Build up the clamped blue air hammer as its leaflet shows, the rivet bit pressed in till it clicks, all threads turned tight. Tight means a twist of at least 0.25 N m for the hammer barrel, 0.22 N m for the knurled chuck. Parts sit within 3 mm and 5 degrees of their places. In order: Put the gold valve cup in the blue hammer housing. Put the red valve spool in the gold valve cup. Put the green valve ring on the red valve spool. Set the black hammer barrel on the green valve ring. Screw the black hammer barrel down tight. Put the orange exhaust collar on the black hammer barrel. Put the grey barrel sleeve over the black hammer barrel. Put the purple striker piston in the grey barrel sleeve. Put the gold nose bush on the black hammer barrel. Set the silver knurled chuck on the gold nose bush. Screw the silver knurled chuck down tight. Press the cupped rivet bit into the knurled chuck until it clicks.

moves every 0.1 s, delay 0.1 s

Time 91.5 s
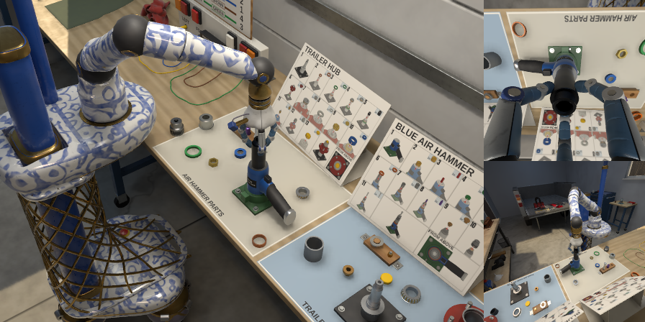C543 R508755544501600500489500599035t500474645i523513645m480513645e432661534

R496499501501512501500i472488485m523484485
R498499500500496500500
Rt500521490i471490485m521482485
hold
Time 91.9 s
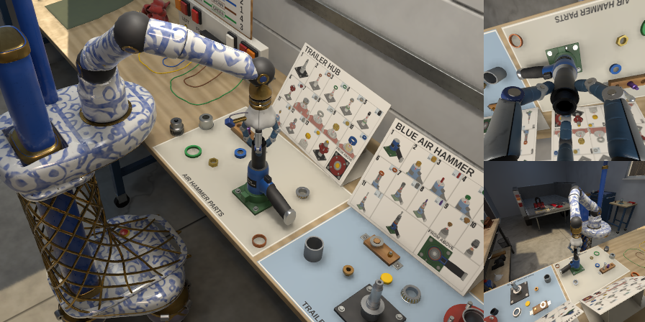C543 R508755544501600500506500600035t500474645i524512645m481514645e432661535

hold
hold
R499499501500506499500
R499499501500511499500
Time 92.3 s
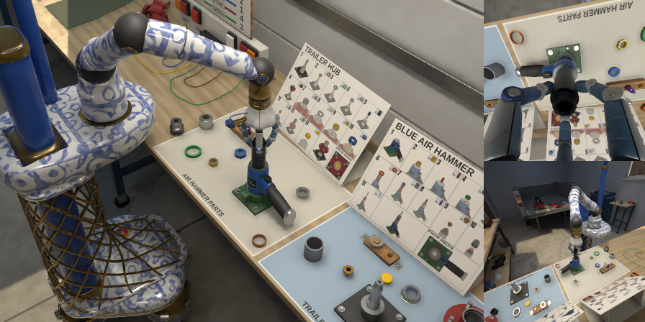C543 R508755544502600500505500600035t500474645i524513645m480513645e432661535

R498499501500513500500
R498499501501513500500i471490485m521481485
R499499500500500500500
R500499500i470493486m521479485
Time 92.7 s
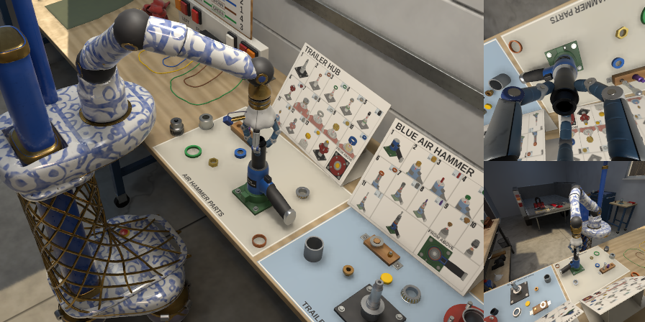C543 R508755544502600500521499598035t500474645i524511645m481515645e432659536

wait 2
Rm522479484
hold
R500499500500504500500
R500499500500509500500i471493486m521478484
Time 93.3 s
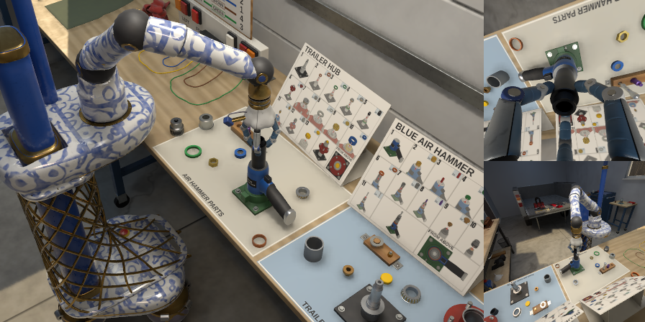C543 R508755544502600500517500599035t500474645i524512645m480514645e432660536

R500499501500512500500
R500499500500514500500
R500499500501512499500
R500500501500496500500i470495486m520477484
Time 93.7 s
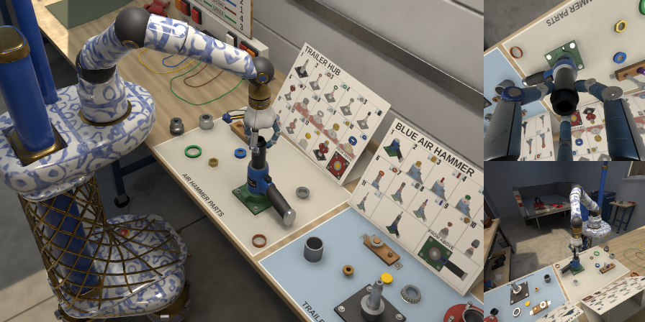C543 R508755544502600499533500594035t500475645i524511645m481514645e433659538

hold
hold
hold
hold
Rt500514494i482494492m516487491
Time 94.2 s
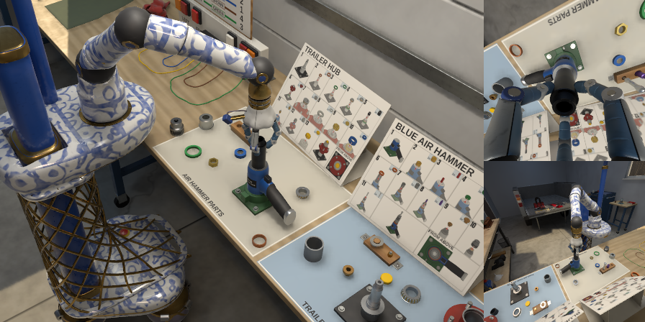C543 R508755544501600499527500596035t500474645i522513645m479513645e433659538

Rt500503499i495499499m504496499
Rt500499500i501500500m499500500
R500500500t500499500i501501500m499500500
R500500500500500500500t500499500i501502500m498501500
R500500500500496500500t500498500i501502500m498501500
R500500500499479500500i501502500
R500500500499461500500i501501500
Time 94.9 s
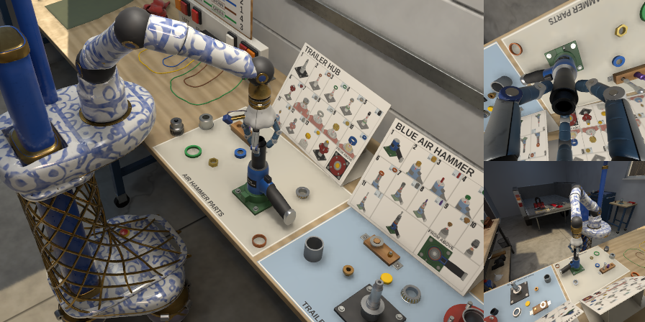C543 R508755544502600499520500598041t500471645i525514646m477515645e433659537

R500500500499454500500
R500500499499452500500i501500500m498501500e497512485
R500500500499452500500t500498501i502501501m496501501
R500499500499452500500t500500501i499500501m500499501
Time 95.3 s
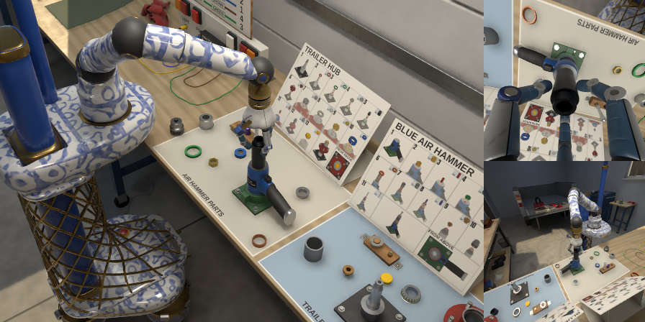C543 R508755544502600500452501588044t500470645i526515646m475515645e432663532

R499500500498452501500t500505501i494497501m502498501
R500500500498455500500t500509501i495497501e498513488
R500500500499472500500t500504500i496497500m504497500
Rt500502500i501500499m504497500
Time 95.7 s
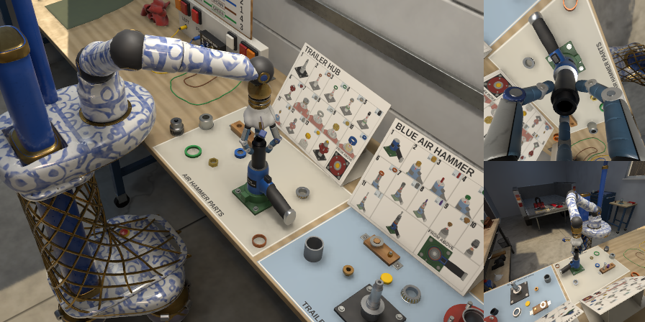C543 R508754544502600499407502538039t500474647i524515648m476514647e431668527

R500500500500499500500t500505498i493495497m506497498
Rt500515494i481489491m517491492
Rt500519492i475485488m521489489
Ri477486488m521489489
R500499500500502500500t500517493i479487489
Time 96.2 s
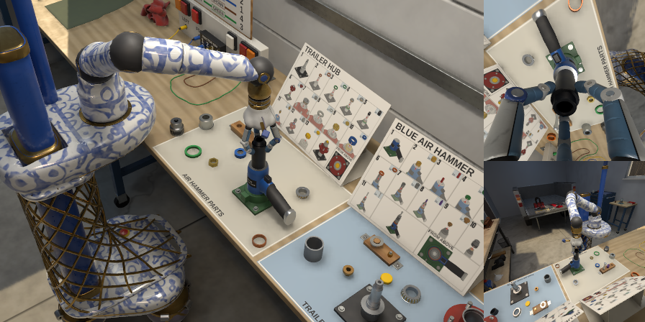C543 R508755544502600499406502535035t500476646i522514647m477513646e431669526

R500499500501511500500m520489490
R500499500501520500500t500516493i479487490
R500499500500523500500t500518492i476487488m521486489
R500500500500524500500t500520491i471488485m521483487
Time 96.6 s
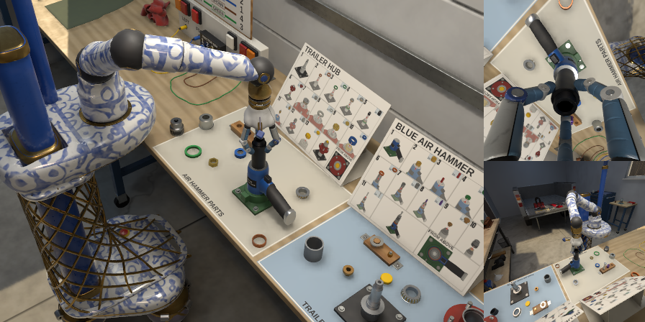C543 R508755544502600500415502553035t500476646i525510647m481516646e431668527

R499500499501525500500t500522490i467490483m521480486
R499499499501525500500t500521490i466493484m517478487
R500500501500494500500i465496484m515475487
Ri466499485m515472486
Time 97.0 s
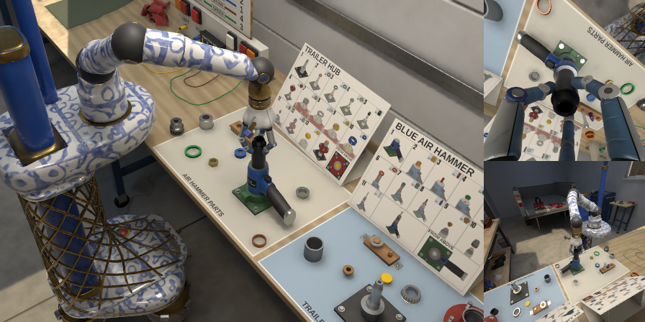C543 R508755544501600499434501575035t500476646i526505646m483520646e432665530

hold
Ri469497486m519473485
hold
R502499502500502500500i469499486m518472485
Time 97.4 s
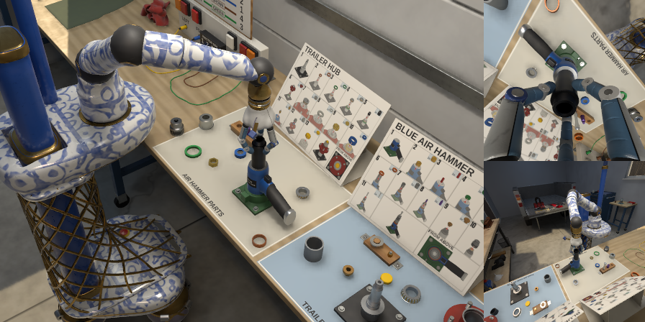C543 R508755543501600499425501566034t500476646i523508646m480518646e431666529

R502499503500507500500
R502500503500511499500i469500486m517470485
R502500503500513499500t501520490i468501486
R500500501500498500500t501520490i468503486m515468484
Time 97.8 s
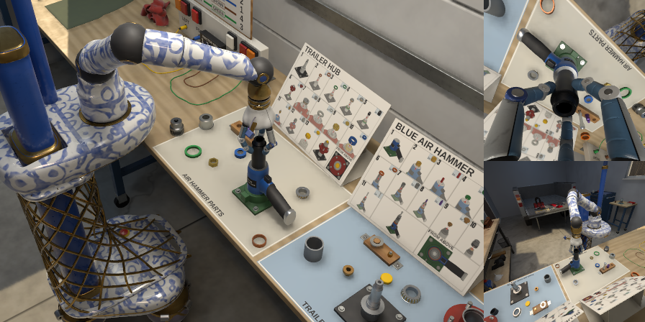C543 R508755543502600499432502574035t500476646i524507646m480518646e431665530

Rt501520490i467505486
R501500501
hold
hold
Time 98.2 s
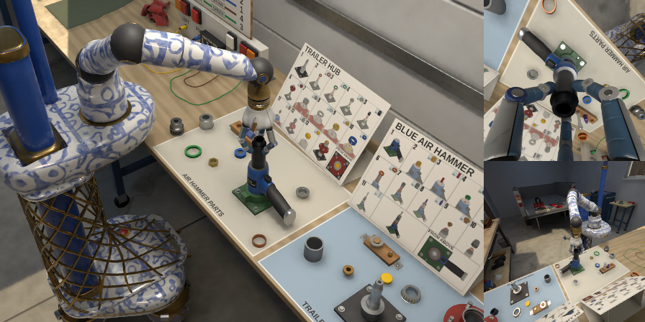C543 R508755543501600499428502570034t500476646i522509646m478517646e431665530

R500500500500500500500t501521490i468503486m518468483
hold
R501500501
hold
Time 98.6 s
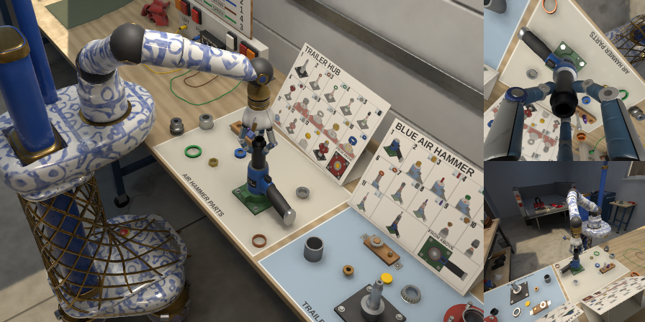C543 R507755543501600499427502569034t500476646i521510646m477517646e431665530

R500500500500500500500
hold
hold
hold
